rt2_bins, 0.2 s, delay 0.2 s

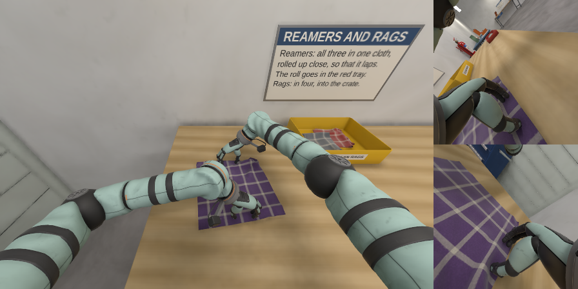R 634 -52 13, 0 1 -100, -7 100 1, 44, tips 12 11 104, 18 68 105, 3 68 105. L 407 -85 13, 0 -2 -100, -11 99 -2, 45, tips 12 -10 104, 18 -68 105, 3 -68 105. Base. Head 0 30. Camera 173 0 491, 77 0 -64, 0 -100 0

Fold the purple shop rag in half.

0 128 128 128 128 128 128 149 128 128 128 128 126 128 128 127 128 128 128 128 128 128 128 150 128 128 128 128 130 128 128 130 128 128 128 128 128 128
